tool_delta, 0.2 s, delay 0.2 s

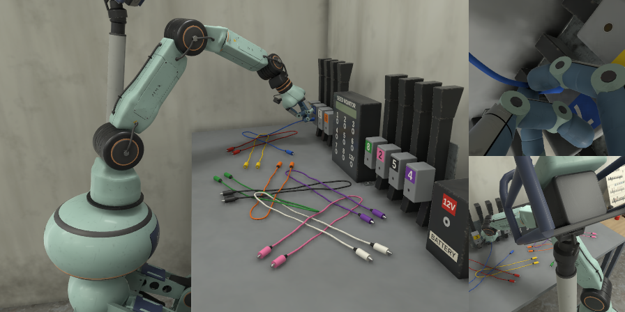R 262 350 1352, 58 81 8, 80 -59 14, 23, tips 0 28 103, 8 -12 131, -8 -13 130. Base. Camera 447, -2 33 94, 100 6 0

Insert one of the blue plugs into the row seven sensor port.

R500501500499500500491t500501500i483509494m516510495 B500500500
